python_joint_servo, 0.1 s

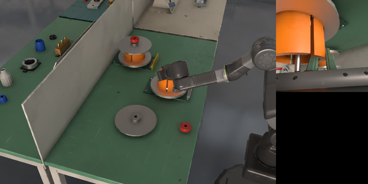R joints -8 31 86 -53 45 85, 678 -78 100, 52 -50 -69, 69 72 0, 15. Torso joints 260. Base. Camera 339 1075 1033, 28 -70 -66, -93 -37 0
arm.servo_j([-0.143, 0.536, 1.500, -0.932, 0.782, 1.486])
arm.gripper.move(0.015)
torso.move(0.260)
base.move(0.000, 0.000, 0.000)

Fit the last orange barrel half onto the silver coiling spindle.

arm.servo_j([-0.142, 0.541, 1.502, -0.937, 0.775, 1.492])
arm.gripper.move(0.000)
